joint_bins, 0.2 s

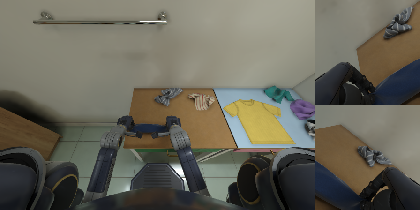R joints 24 -24 -47 119 -30 -57 20, 376 -67 839, 16 4 -99, 99 0 16, 0, tips 15 35 125, 24 49 125, 6 51 125, -10 43 56, -22 42 51. L joints -1 -24 -6 124 -7 -54 9, 378 161 838, 16 -4 -99, -99 -1 -16, 0, tips 16 -37 125, 24 -51 126, 6 -50 126, -10 -43 56, -22 -41 51. Torso joints 596. Base. Head 0 54. Camera 104 1 1448, 58 0 -81, 0 -100 0

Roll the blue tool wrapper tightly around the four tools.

127 125 130 127 129 127 127 0 128 128 128 128 128 128 128 128 128 128 128 128 128 128 128 128 124 128 128 128 130 128 0 128 128 128 128 128 128 128 128 128 128 128 128 128 128 128 128 128 128 128 128 128
